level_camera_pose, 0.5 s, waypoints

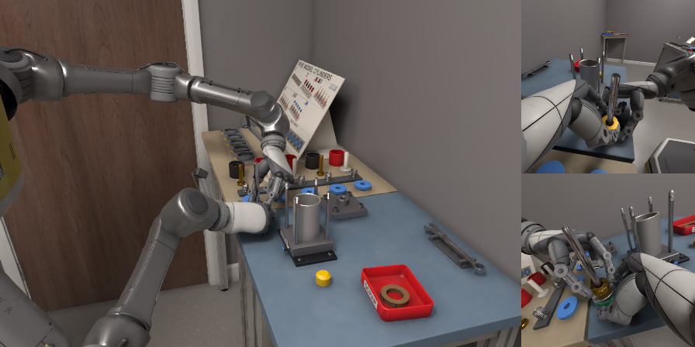R -17 485 810, 13 59 80, 99 0 -16, 26, tips 14 20 134, 17 78 136, 7 48 68, -11 47 60. L -16 451 814, -49 79 -38, -61 0 79, 18, tips 14 -26 134, 16 -72 135, 7 -49 68, -11 -47 60. Base. Camera 500, -1 42 91, 100 2 0
R496621452513559580599500484026t500500500i500500500m500500500r500500500 L496613453451579462439500579018t500500500i500500500m500500500r500500500 B500500500

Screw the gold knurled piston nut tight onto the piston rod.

R496622453513559580599500485011t502525494i503474492 L496613454464579450419500559025t499506500i500494500m500501501r500501501
